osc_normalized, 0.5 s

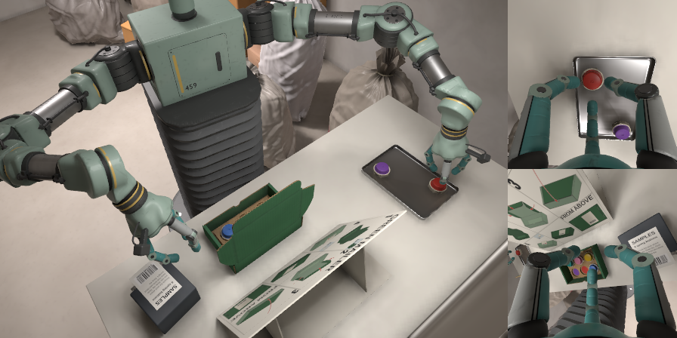R 562 -230 251, 33 33 -88, -64 -60 -47, 42, tips 0 -29 147, 25 15 147, -25 14 147. L 597 511 79, 17 9 -98, 65 -76 4, 43, tips 0 29 146, 26 -15 146, -26 -15 146. Base. Camera 960 -227 937, -58 24 -78, 44 89 -5

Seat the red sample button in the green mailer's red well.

[0.000, 0.000, 0.000, 0.000, 0.000, 0.000, 0.41, 0.000, 0.000, 0.000, 0.000, 0.000, 0.000, 0.000, 0.000, 0.000, -0.006, 0.007, -0.228, -0.042, 0.094, 0.001, 0.40, 0.000, 0.000, 0.000, 0.000, 0.000, 0.000, 0.000, 0.000, 0.000, 0.000, 0.000, 0.000]
